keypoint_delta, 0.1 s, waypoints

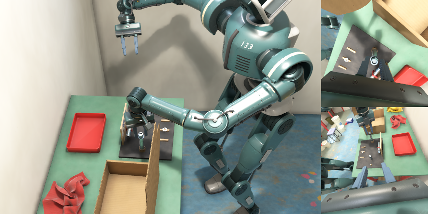R -158 1162 1429, 9 66 -75, -99 4 -9, 40. L -111 1296 1078, 0 100 1, -97 1 -26, 29. Base. Camera 1413, -2 73 69, 100 2 0

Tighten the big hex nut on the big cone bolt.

R500499500500501499500501499 L500500500495500498504501501 B500500500
